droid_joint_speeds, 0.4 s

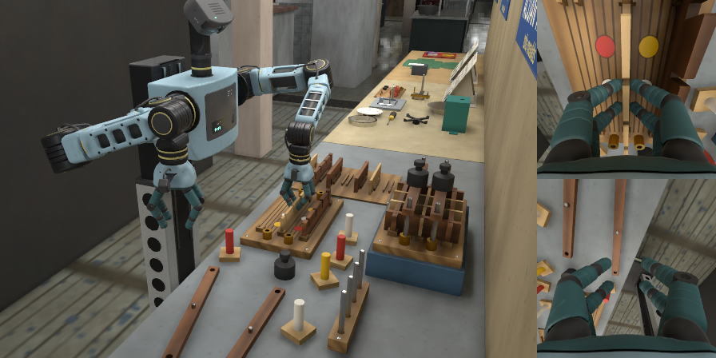R joints 103 114 -81 119 -85 110 -15, 272 -501 216, 0 0 -100, -94 -34 0, 38, tips 19 -27 131, 19 27 131, -19 27 131, -19 -27 131. L joints 102 10 -112 101 -80 68 87, 379 -28 63, -2 -1 -100, 100 0 -2, 7, tips 19 11 130, 19 -12 131, -19 -12 131, -19 11 131. Torso joints 686. Base. Camera 797 -1253 693, -36 85 -39, 92 39 0

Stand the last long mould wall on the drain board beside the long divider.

[0.00, 0.00, 0.00, 0.00, 0.00, 0.00, 0.00, 0.66, 0.000, 0.000, 0.000, 0.000, 0.000, 0.000, 0.000, 0.000, 0.000, 0.000, 0.000, 0.000, 0.00, 0.00, 0.00, 0.00, 0.00, 0.00, 0.00, 0.75, 0.000, 0.022, 0.000, 0.000, -0.021, 0.001, 0.000, -0.021, 0.000, 0.000, 0.021, 0.000, 0.000, 0.000, 0.000, 0.000]
